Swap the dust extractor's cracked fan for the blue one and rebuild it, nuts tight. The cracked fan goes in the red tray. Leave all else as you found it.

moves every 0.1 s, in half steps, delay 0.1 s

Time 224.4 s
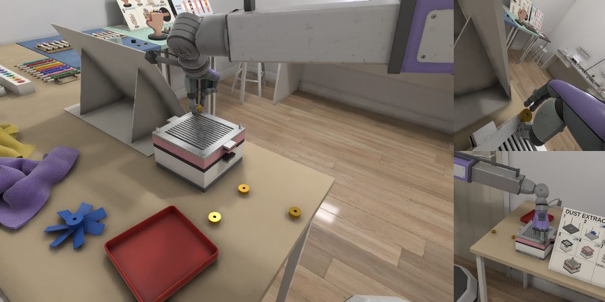C535 R483583421500600500517500599031t515524622i524570623m506570623r491530575l483531566e505529382

Rt500504500i500498500m500497500r500501503l500502505
Rt500506500i500497500m500495500
Rm500495500
Rt500505500i500497500m500495500
Rt500500499i500497500m500495500l500500501
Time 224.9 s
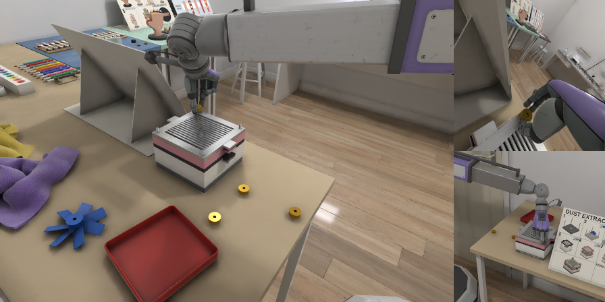C535 R483583421500600500517500599023t515528622i524568623m506566623r491531579l482532570e505529382

Ri500497500m500495500
Ri500497500m500500499
Ri500497500m500501499
Ri500497500
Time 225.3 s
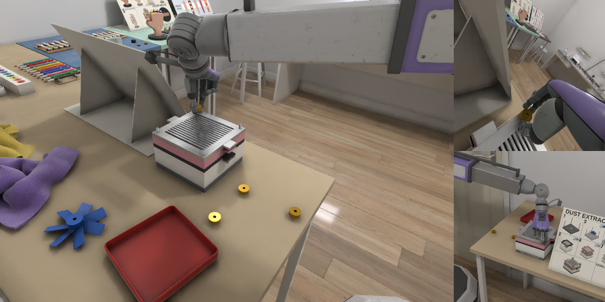C535 R483583421500600500517500599022t515527622i524564623m506564623r491532579l482532570e505529382

Ri500496499
Ri500498500
Rt500506499m500497500r500500498l500500499
Rt501510497i499497499m500496498r500499496l501499496
Ri499496499
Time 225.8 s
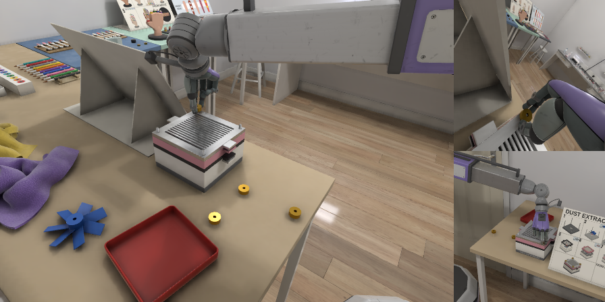C535 R483583421500600500517500599020t515528622i524562623m507564623r491532578l482532570e505529382

R503498501500480500500t501511497i499495499m499495498r500499496l502499496
R503498501500438500500t501512496i499494498m499494498r500499496l502500496
R503498501500404500500t501514496i499493498m499493498r500499496l501500496
R504498500498392501500t500516495i499492498r500499496l501499496
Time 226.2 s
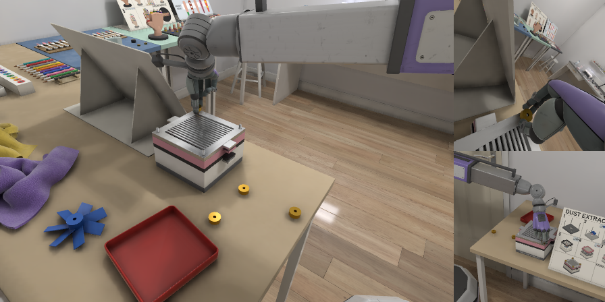C535 R483583421501600500487500599018t516530621i524562623m506563622r492530574l484531564e510529382

R504496500499394503500t500518494i498491498m500492497r500499496l500499496
R503496501499396503500i498490497r500499496l500500496
R504496502499410503500i498489497m500491496r500499496
R502496503500448504500r500499496l500500498
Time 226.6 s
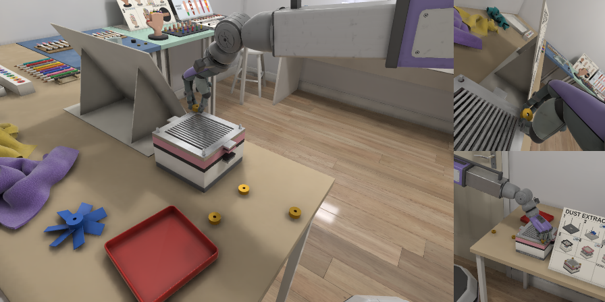C535 R483583421501600500418501557017t516531621i523562623m506563622r492529569l483531559e528528394

Rr500500496l500500498
hold
hold
R503496501500504500500t499512496i499494498m500495498
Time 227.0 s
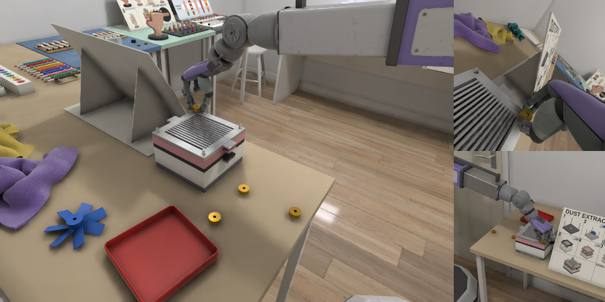C535 R483583421500600500414500551017t517530621i524562623m506563622r492529566l483531556e529529395

R503494501500514500500t500503500i500499500m500499500r500500501
R503494501500546500500t500499500i500501500m500501500
R503496501500580500500
R501498502500600500500t500499499m500500499
